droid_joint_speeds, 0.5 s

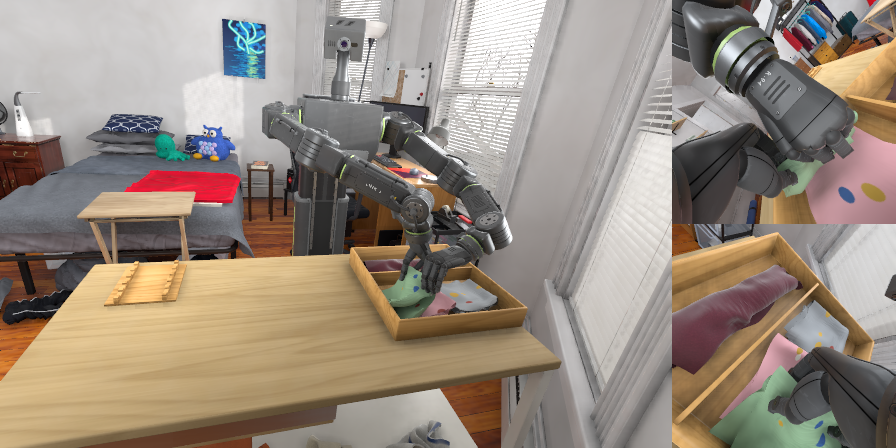R joints 85 -9 -110 45 106 -62 -41, 555 81 67, 4 -43 -90, 0 90 -43, 2, tips 14 28 105, 18 43 106, 4 41 106, -11 40 103, -23 41 92. L joints 67 25 -72 46 126 -64 -91, 630 97 89, 11 -32 -94, 0 95 -32, 0, tips 14 -32 104, 18 -45 106, 2 -43 106, -11 -39 102, -23 -40 92. Torso joints 732. Base. Camera 1226 -319 499, -89 26 -37, 25 96 8

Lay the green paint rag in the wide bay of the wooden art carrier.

[-0.06, -0.08, 0.09, -0.15, -0.11, -0.10, -0.03, 1.00, 0.000, 0.000, 0.000, 0.000, 0.000, 0.000, 0.000, 0.000, 0.000, 0.000, 0.000, 0.000, 0.000, 0.000, 0.000, -0.02, 0.00, 0.04, -0.04, 0.03, -0.03, -0.06, 1.00, 0.000, 0.000, 0.000, 0.000, 0.000, 0.000, 0.000, 0.000, 0.000, 0.000, 0.000, 0.000, 0.000, 0.000, 0.000, -0.001, 0.000, 0.000, 0.000]
